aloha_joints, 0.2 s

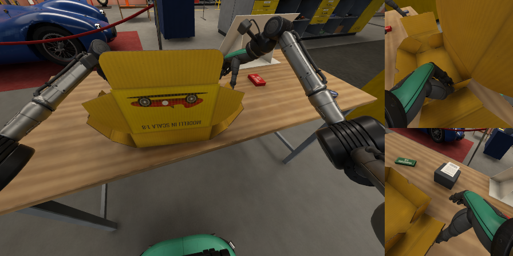R joints 74 36 -32 74 68 -84 12, 659 -215 902, -20 30 -93, 96 27 -11, 96, tips 15 -12 123, 21 105 124, 4 106 125, -13 107 121, -28 104 102. L joints 81 22 -52 59 96 -109 -44, 530 113 843, -49 16 -86, 6 99 16, 0, tips 15 -39 124, 22 -50 125, 4 -53 125, -12 -45 120, -28 -50 110. Torso joints 156. Base. Head -9 35. Camera 190 -14 1191, 64 -12 -76, -14 -99 3
[1.409, 0.385, -0.909, 1.038, 1.674, -1.899, -0.763, 0.00, 0.015, -0.039, 0.124, 0.022, -0.050, 0.125, 0.004, -0.053, 0.125, -0.012, -0.045, 0.120, -0.028, -0.050, 0.110, 1.286, 0.622, -0.557, 1.297, 1.179, -1.470, 0.202, 1.00, 0.015, -0.012, 0.123, 0.021, 0.105, 0.124, 0.004, 0.106, 0.125, -0.013, 0.107, 0.121, -0.028, 0.104, 0.102, 0.156, 0.000, 0.000, 0.000, -0.150, 0.619]

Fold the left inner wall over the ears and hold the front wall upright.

[1.397, 0.394, -0.912, 1.052, 1.669, -1.892, -0.766, 0.00, 0.018, -0.070, 0.110, 0.019, -0.034, 0.117, 0.004, -0.045, 0.121, -0.012, -0.045, 0.120, -0.028, -0.050, 0.110, 1.359, 0.536, -0.633, 1.304, 1.093, -1.531, 0.322, 1.00, 0.015, -0.012, 0.123, 0.021, 0.105, 0.125, 0.004, 0.106, 0.125, -0.013, 0.107, 0.121, -0.028, 0.105, 0.102, 0.156, 0.000, 0.000, 0.000, -0.150, 0.619]
